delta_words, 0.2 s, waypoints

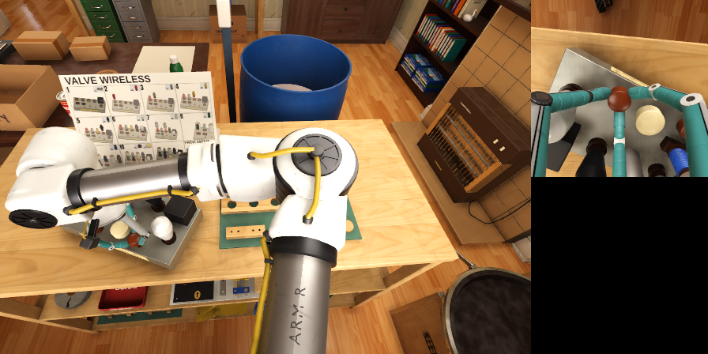R -293 584 243, 0 100 0, -94 0 34, 23, tips 0 -19 198, 16 9 199, -15 9 199. Base. Camera 674, 4 80 60, 100 -4 0

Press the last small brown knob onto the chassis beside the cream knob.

R down 5 away 1 tipaway 1 close 15t500517495i477487491m524487490 B500500500
